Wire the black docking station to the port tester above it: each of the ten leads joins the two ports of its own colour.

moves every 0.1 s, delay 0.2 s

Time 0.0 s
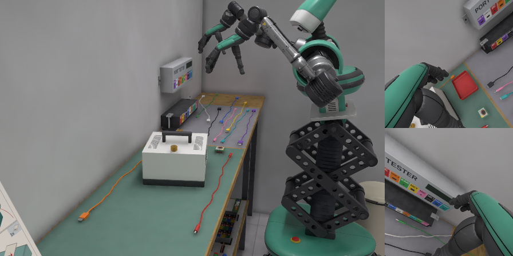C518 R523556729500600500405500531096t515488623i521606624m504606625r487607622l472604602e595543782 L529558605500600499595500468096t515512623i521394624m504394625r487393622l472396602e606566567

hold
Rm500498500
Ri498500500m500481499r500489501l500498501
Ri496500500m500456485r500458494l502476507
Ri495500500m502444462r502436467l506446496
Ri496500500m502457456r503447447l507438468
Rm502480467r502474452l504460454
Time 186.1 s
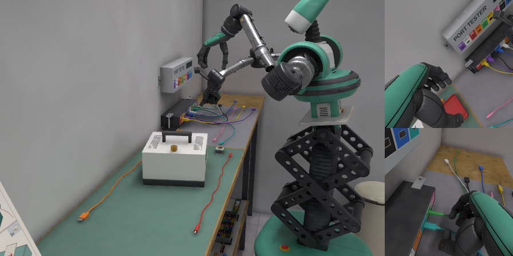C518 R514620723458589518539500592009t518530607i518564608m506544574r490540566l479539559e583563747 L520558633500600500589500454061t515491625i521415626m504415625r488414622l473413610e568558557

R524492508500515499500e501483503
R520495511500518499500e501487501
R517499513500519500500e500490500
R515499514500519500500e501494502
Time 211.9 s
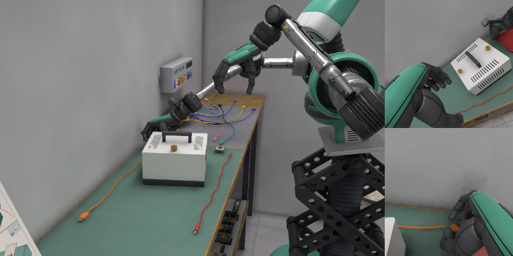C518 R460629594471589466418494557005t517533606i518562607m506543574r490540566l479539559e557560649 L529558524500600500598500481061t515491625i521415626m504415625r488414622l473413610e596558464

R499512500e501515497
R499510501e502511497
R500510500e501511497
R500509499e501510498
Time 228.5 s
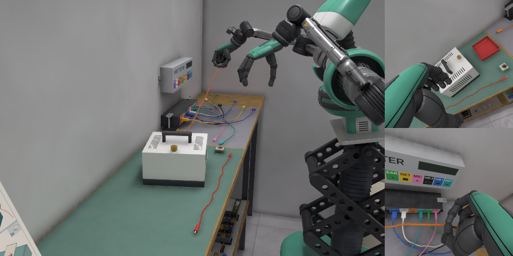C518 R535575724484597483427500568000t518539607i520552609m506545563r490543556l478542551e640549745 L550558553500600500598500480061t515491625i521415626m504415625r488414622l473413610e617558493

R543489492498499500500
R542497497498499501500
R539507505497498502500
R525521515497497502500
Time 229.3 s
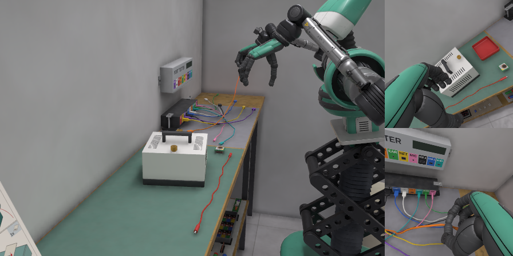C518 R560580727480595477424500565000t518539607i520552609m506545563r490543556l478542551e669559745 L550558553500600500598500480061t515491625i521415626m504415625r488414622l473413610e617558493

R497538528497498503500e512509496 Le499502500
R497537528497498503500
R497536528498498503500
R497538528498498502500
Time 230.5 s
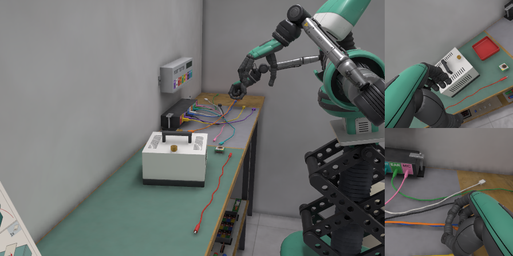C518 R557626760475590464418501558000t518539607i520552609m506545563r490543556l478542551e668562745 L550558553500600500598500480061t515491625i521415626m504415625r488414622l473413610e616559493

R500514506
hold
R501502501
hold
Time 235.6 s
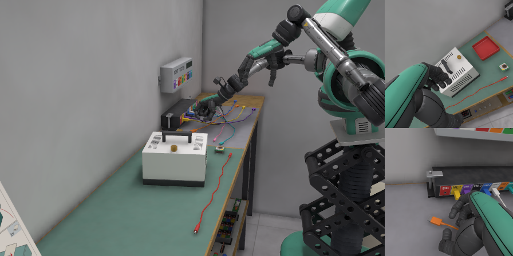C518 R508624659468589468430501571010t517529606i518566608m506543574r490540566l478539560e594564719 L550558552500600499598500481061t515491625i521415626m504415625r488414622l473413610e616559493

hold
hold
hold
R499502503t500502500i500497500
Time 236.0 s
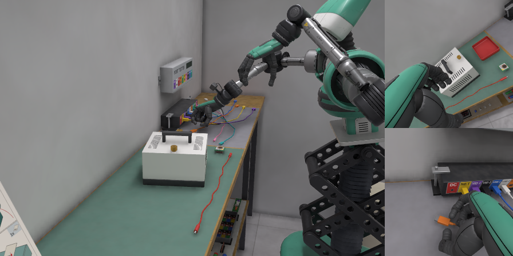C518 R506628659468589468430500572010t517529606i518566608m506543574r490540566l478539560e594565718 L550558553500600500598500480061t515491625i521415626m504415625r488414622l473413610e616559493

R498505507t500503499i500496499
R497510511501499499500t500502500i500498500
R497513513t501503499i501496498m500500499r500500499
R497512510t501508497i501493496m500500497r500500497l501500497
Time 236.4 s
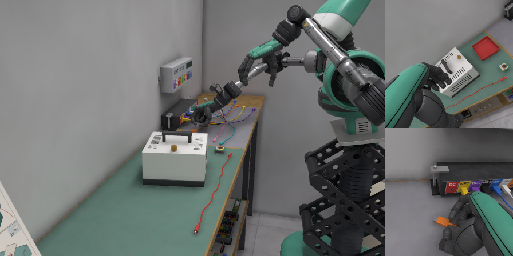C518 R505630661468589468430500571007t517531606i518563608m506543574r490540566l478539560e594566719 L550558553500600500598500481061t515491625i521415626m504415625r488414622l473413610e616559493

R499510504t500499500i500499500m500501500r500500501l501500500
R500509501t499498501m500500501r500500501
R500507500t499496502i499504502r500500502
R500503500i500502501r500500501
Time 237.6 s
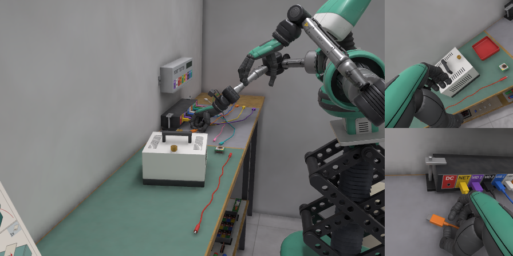C518 R505635664469590469429500571001t518535606i518559608m506543574r490540566l479539560e595568719 L550558553500600500598500480061t515491625i521415626m504415625r488414622l473413610e616559493

hold
Rt500502500i501495500
Rt499502500i500495499
Rt500499500i500499500
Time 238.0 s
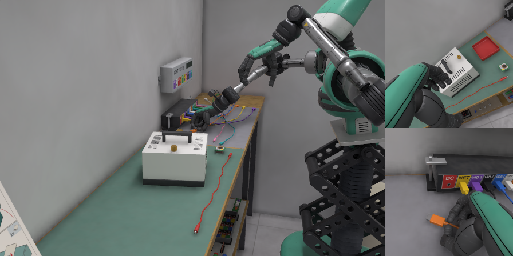C518 R505636663469590469429500571000t518537606i519554608m506543574r490540566l479539560e595568719 L550558553500600500598500481061t515491625i521415626m504415625r488414622l473413610e616559493

Rt500502498i500497498m500500499r500500499l500500499
Rt500504498i501496498m500500497r500500497l500500498
Rl500500497
Ri501496498m500500497r500500497
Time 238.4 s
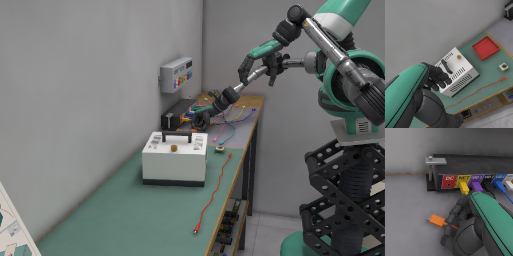C518 R505636664469590469429500571000t518537606i519553608m506543573r490540566l479539559e595568719 L550558553500600500598500481061t515491625i521415626m504415625r488414622l473413610e616559493

Rm500500497r500500497l500500497
Rt500505498i501495497m500500497r500500497
Rm500500497r500500497l501501498
Rt500506497i501494496m500500497r500500497l501501498
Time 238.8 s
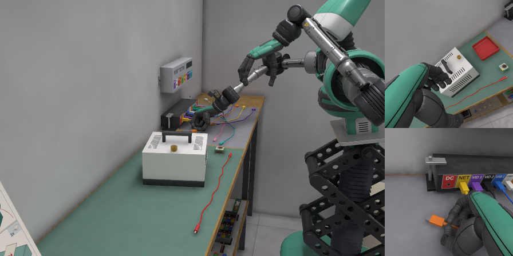C518 R505636664469590469429500571000t518537606i519553608m506543569r490540562l479539556e595568719 L550558553500600500598500480061t515491625i521415626m504415625r488414622l473413610e616559493

hold
Rm500500497r500501498l500501498
R500498500
R500495500
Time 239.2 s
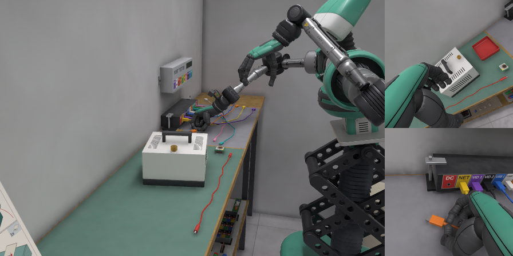C518 R505636664469590469429500571000t518537606i520553608m506543566r491540559l479540553e595568719 L550558553500600500598500481061t515491625i521415626m504415625r488414622l473413610e616559493

R500490500t500505498i500495497m500501498r499501498l500501499
R500488500t500503498i500496498
R500489500t500503499i500497499m500501501r499502500
R500492500r500501501l500499501
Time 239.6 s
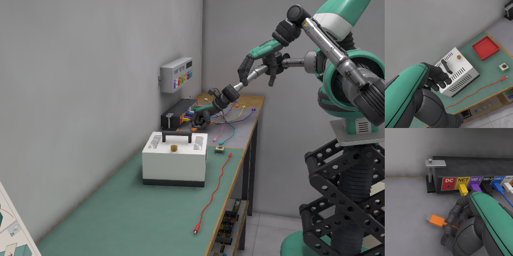C518 R505632664469590469430500571000t518537606i519553608m506544563r490541557l479541552e595567720 L550558553500600500598500481061t515491625i521415626m504415625r488414622l473413610e616559493

Rm500500503r500500502l500499502
R500498500
hold
hold
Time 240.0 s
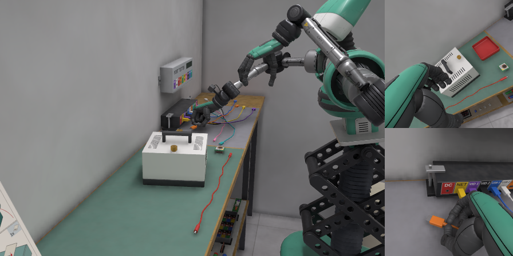C518 R505630664469590469429500571000t518537606i519553608m507544566r490542559l478541553e595566720 L550558553500600500598500480061t515491625i521415626m504415625r488414622l473413610e616559493

R502493500t500504498i501495497
R503486500500499500500l501500499
R500475501500497500500m500500499r500501499
R496470504500495500500t500505498
R494469511499495501500l500501499
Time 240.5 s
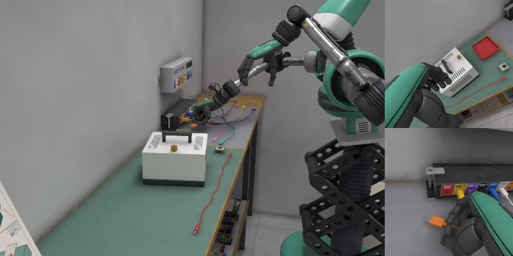C518 R505627664469590468429500570000t518537606i519552608m507544566r490542559l478541553e596564721 L550558553500600500598500480061t515491625i521415626m504415625r488414622l473413610e616559493

R495475520499498501500m500500499r500500499e510486511
R499482532500504500500
R503488540500510500500
R506494538500512500500
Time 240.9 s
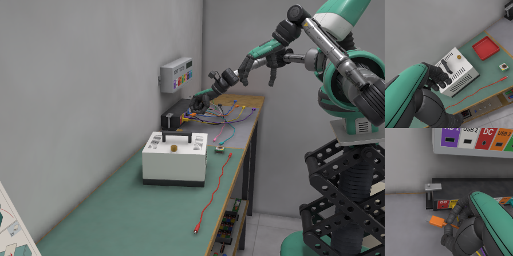C518 R503615669469589466426500567000t518537607i519552608m507544565r490542558l478542552e600558726 L550558553500600500598500480061t515491625i521415626m504415625r488414622l473413610e616559493

R507496532500511500500
R509498533500513500500
R510499536500516500500
R511501535499518501500
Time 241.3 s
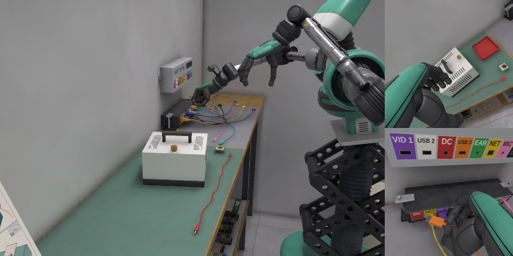C518 R506613685465589472438500578000t518537607i519552608m507544564r490542557l478542552e606558731 L550558553500600500598500480061t515491625i521415626m504415625r488414622l473413610e616559493

R511502530499519501500m500501499r500501499
R510504523500518501500
R509505516500517501500
R509508513500518501500l500500499
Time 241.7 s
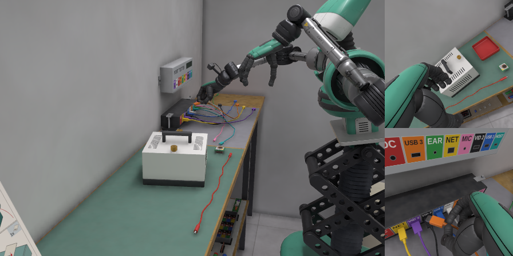C518 R510613699457588481460500592000t518537607i519552608m507545564r490543557l478542552e610559734 L550558553500600500598500481061t515491625i521415626m504415625r488414622l473413610e616559493

R510508513500519502500
R510509514500519502500
R510510513500519502500
R510511513500520502500e492503494
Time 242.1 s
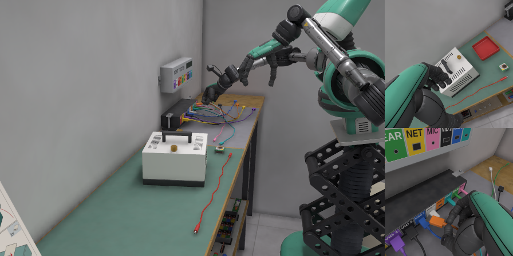C518 R514616705451587493485500599000t518537607i519552608m507545563r490543557l478542551e608561733 L550558553500600500598500481061t515491625i521415626m504415625r488414622l473413610e616559493

R508512513500519502500
R502516514500517501500
R495520513500515501500
R490518510500510501500
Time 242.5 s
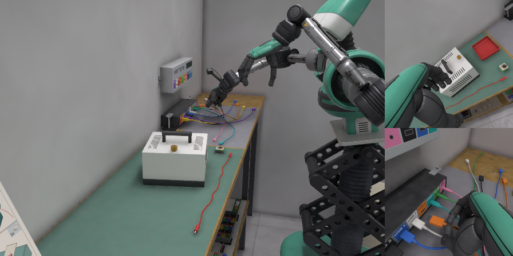C518 R517621711448585506513500599000t518537607i519552608m507545563r490543557l478542551e605563730 L550558553500600500598500480061t515491625i521415626m504415625r488414622l473413610e616559493

R489512505
R494506502
hold
hold
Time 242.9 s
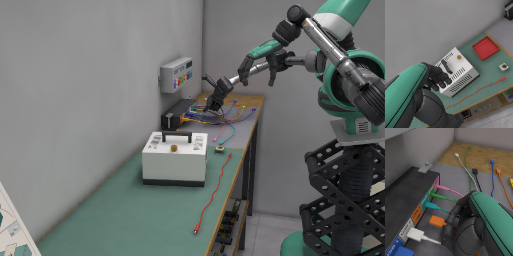C518 R513628715449585512524500597000t518537607i519552608m507545563r490543557l478542551e601566727 L550558553500600500598500481061t515491625i521415626m504415625r488414622l473413610e616559493

R500499500
R499500500
R496500500501499501500
R494500501502499502500
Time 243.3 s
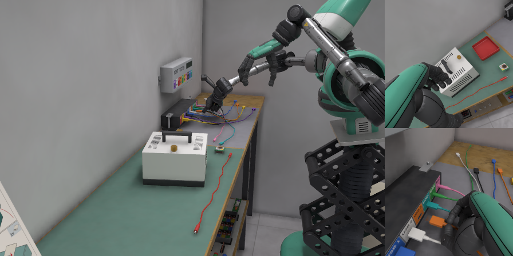C518 R513628715449585512524500597000t518537607i519552608m507545563r490543557l478542551e601566727 L550558553500600500598500480061t515491625i521415626m504415625r488414622l473413610e616559493

R493500502
R493501502501500502500
R494500501
R495500501
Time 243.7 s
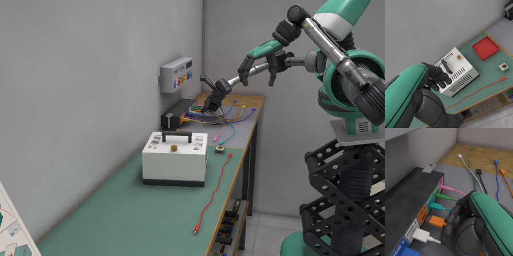C518 R511628716447584514523499597000t518537607i519552608m507545563r490543557l478542551e600566725 L550558553500600500598500481061t515491625i521415626m504415625r488414622l473413610e616559493

hold
hold
Rt501506497i501494496
Rt501507496i501493495
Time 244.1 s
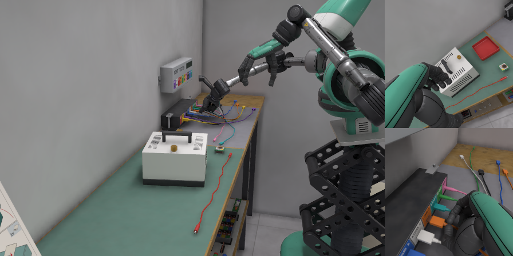C518 R509628716446583514523499597000t517537606i519553608m507545563r490543557l478542551e599566725 L550558553500600500598500480061t515491625i521415626m504415625r488414622l473413610e616559493

Rt501510495i502490494
R497500501t503517490i504484489m500499501l501500501
R495500501500502500500t504524483i505478482
R493499501500503500500m500499500
R491499502500503500500m500500499
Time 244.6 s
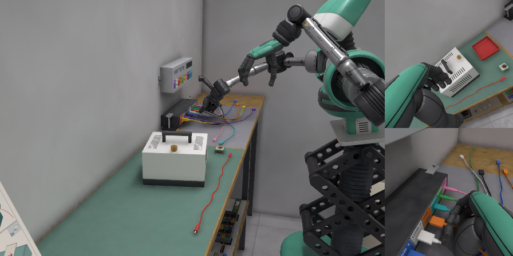C518 R509628716446583515524499597000t517538606i519553608m507545564r490543557l479542552e599567724 L550558553500600500598500480061t515491625i521415626m504415625r488414622l473413610e616559493

R490499502500503500500r500500499l500500499
R489500502i506477481m500501499
R488499503500502501500
R488499502
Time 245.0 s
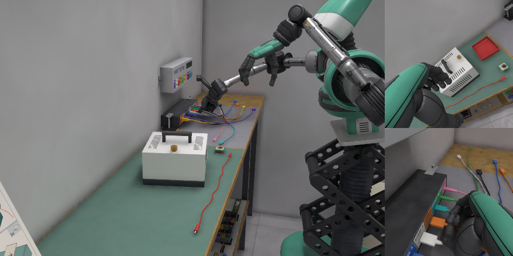C518 R508628717448584517529498596000t515538606i519553609m507545563r490543556l478542551e597567722 L551558552500600500598500480061t515491625i521415626m504415625r488414622l473413610e616559493

R488499502
Ri506476478
hold
hold
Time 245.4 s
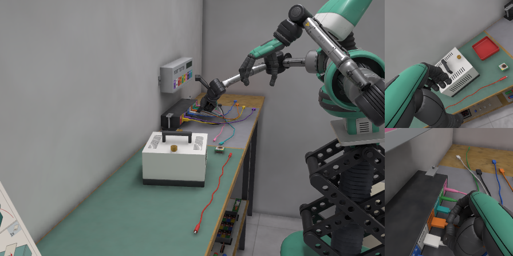C518 R507628717448583518530498595000t515539605i519554610m507545563r490543556l478542551e596567721 L551558552500600500598500480061t515491625i521415626m504415625r488414622l473413610e616559493

R495500501t505520487i505478481m500500501r500500501l500500501
R499500500t504509496i503490490m500501503r500498503l501498502
R500500500t502495500i500505496m500500506r500499505l501498505
Rt502489503i499511498m500499506r500498505l501498507
R500499500t502487504i499512499r500499504l500499506
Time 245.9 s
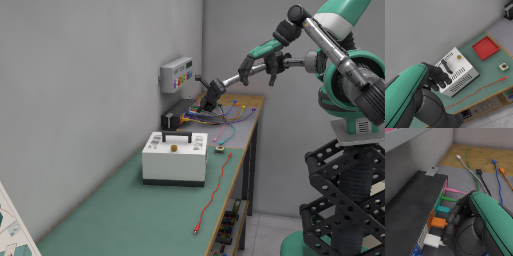C518 R507628717447583518530499595000t516539605i519555609m507546566r490541559l479540553e597567722 L550558553500600500598500481061t515491625i521415626m504415625r488414622l473413610e616559493

R501499500t501488503i498512501m500500503r500500502
R501497500t501492501i499508500m499499505r500500502l500500502
R501492499499500499500t500498499i500501500r500500502
R503488498498500496500t499502499i500498501
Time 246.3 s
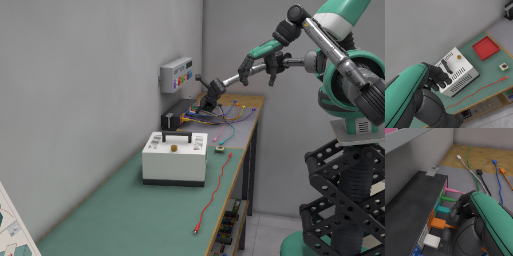C518 R507627717447583517530499596015t518526608i517568607m507544571r490541563l479539559e597567722 L550558553500600500598500481061t515491625i521415626m504415625r488414622l473413610e616559493

R506486498497500492500m500500501r500500502
R506488498497500492500t500503499i500498500
R504492498498500494500
R502497499
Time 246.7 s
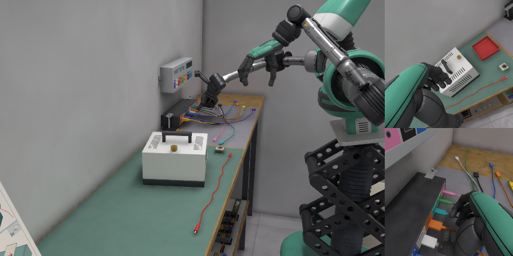C518 R509622716454588514529500596012t517527607i517566608m506543574r490541565l479539559e597564722 L550558553500600500598500481061t515491625i521415626m504415625r488414622l473413610e616559493

Ri500499500
hold
R501499500
hold
hold
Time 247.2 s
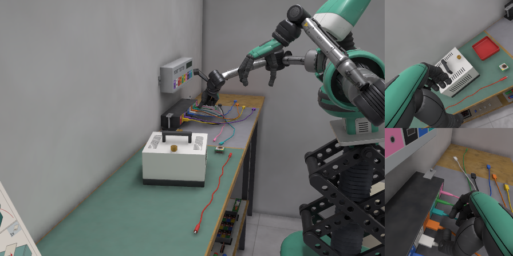C518 R510622715457589514529500596011t518529606i517566608m506543574r490541566l479539559e597564722 L550558553500600500598500480061t515491625i521415626m504415625r488414622l473413610e616559493

R500495500t500498501i500501500
R500490500
R500482500t500499500
R500478500
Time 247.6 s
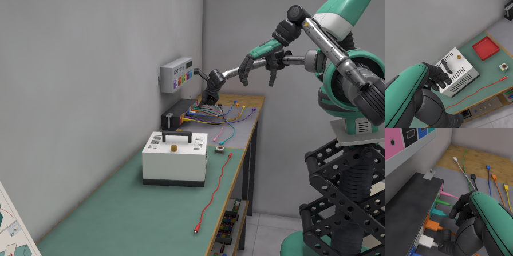C518 R510620715456589514529500596012t518528607i517566608m506543574r490541566l479539559e597563723 L550558553500600500598500480061t515491625i521415626m504415625r488414622l473413610e616559493

R500480500
R500486500
R500493500
hold
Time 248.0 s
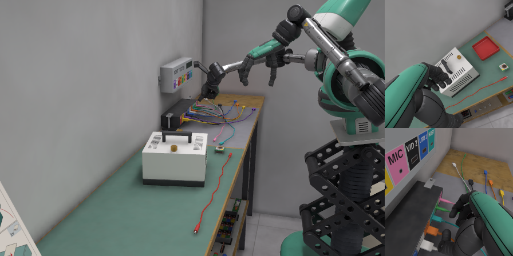C518 R510612716456589514529500596012t518528606i517567608m506544574r490541566l479539559e598560723 L550558553500600500598500480061t515491625i521415626m504415625r488414622l473413610e616559493

hold
hold
B500503500
B502511499
B504524497
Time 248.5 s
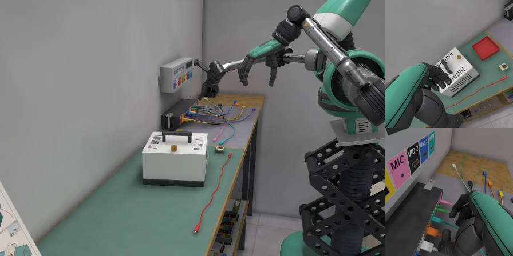C518 R510612715456589514529500596012t518528606i517567608m506544574r490541566l479539559e598559723 L550558553500600499598500481061t515491625i521415626m504415625r488414622l473413610e616559493

B505537495
B507547495
B508555494
B509560493
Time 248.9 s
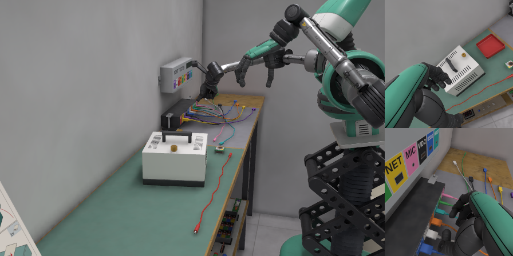C518 R507612704457589514530500595012t518528606i517567608m506544574r490541566l479539559e594559711 L545558541500600499598500479061t515491625i521415626m504415625r488414622l473413610e610559480

B509563492
B510562493
B509558493
B508552494
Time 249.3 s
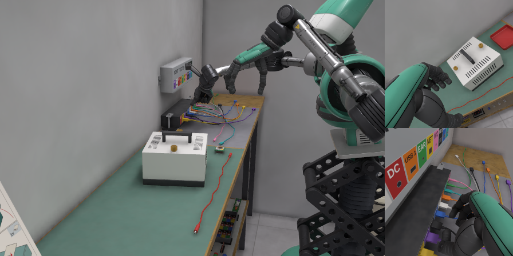C518 R500611682457589515532500595012t518528606i517567608m506544574r490541566l479539559e587559687 L534558518500600500597500477061t515491625i521415626m504415625r488414622l473413610e599559457

B506544495
B505533497
B503520498
hold
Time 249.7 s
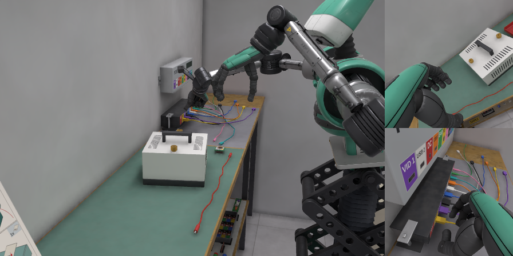C518 R494611666457589516534499594012t518528606i517567608m506544574r490541566l479539559e582559670 L526558501500600500597500476061t515491625i521415626m504415625r488414622l473413610e590559439

hold
hold
hold
hold
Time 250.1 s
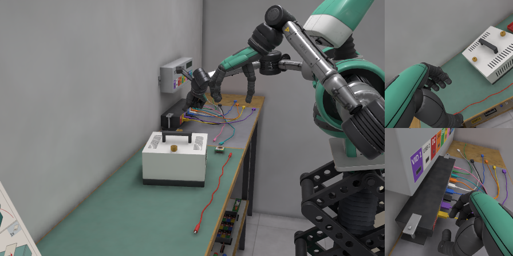C518 R494612666457589516534500594012t518528606i517567608m506544574r490541566l479539559e582559669 L526558501500600499597500476061t515491625i521415626m504415625r488414622l473413610e589559438

hold
hold
hold
hold
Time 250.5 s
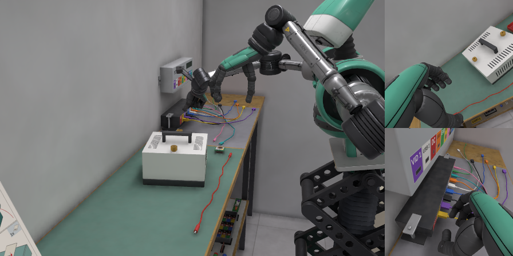C518 R494611665457589516534500594012t518528606i517567608m506544574r490541566l479539559e581559669 L526558500500600500597500476061t515491625i521415626m504415625r488414622l473413610e589559438

hold
R500500499
R503500495500501500500
R506500488500503500500
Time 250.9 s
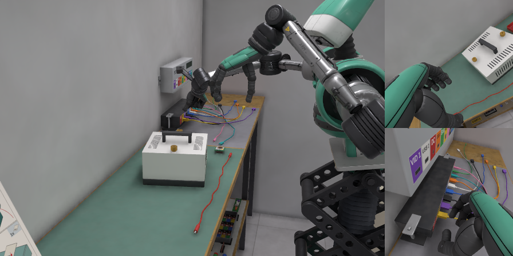C518 R494612665457589516534500594012t518528606i517567608m506544574r490541566l479539559e581559669 L526558500500600500597500476061t515491625i521415626m504415625r488414622l473413610e589559438

R511500477500506500500
R516501466500509499500
R521502457499511499500e485495483
R523503452499513499500e482486478
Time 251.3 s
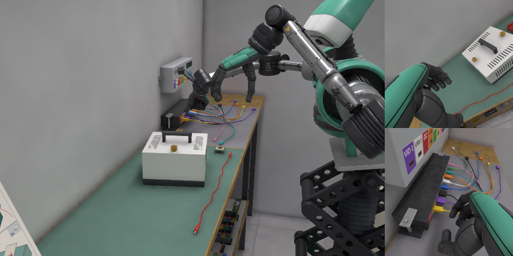C518 R499612654459589520543500590012t518528606i517567608m506544574r490541566l479539559e579560666 L526558501500600499597500476061t515491625i521415626m504415625r488414622l473413610e589559438

R525503450499514499500e481481474
R525504450499514498500e480482470
R524503450499514498500e482481468
R524504450499514498500e483482465
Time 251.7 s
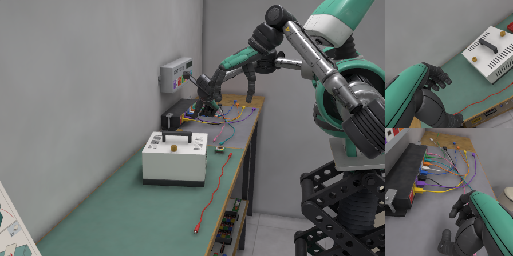C518 R508613636464590525557500582012t518528606i517567608m506544574r490541566l479539559e571554656 L526558500500600499597500476061t515491625i521415626m504415625r488414622l473413610e589559438

R525504450499514499500e485482463
R525505450499514499500e487482460
R524506451499514499500e489485459
R524507450499513499500e491494462
